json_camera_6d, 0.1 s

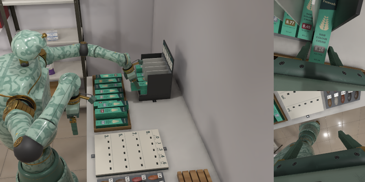R -261 135 1213, -1 80 60, 13 59 -80, 110. L 4 -42 1807, 40 69 60, 15 59 -79, 54. Base. Camera 1140, 1 -80 -60
{"right": {"position": [-0.261, 0.135, 1.213], "rotation": [0.992, -0.067, 0.110, 0.128, 0.592, -0.796], "gripper": 0.110}, "left": {"position": [0.004, -0.042, 1.807], "rotation": [0.904, -0.406, -0.134, 0.149, 0.594, -0.791], "gripper": 0.054}, "base": [0.000, 0.000, 0.000]}

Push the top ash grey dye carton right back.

{"right": {"position": [-0.261, 0.135, 1.213], "rotation": [0.992, -0.067, 0.110, 0.128, 0.591, -0.796], "gripper": 0.110}, "left": {"position": [0.000, -0.042, 1.807], "rotation": [0.904, -0.405, -0.135, 0.148, 0.595, -0.790], "gripper": 0.059}, "base": [0.000, 0.000, 0.000]}
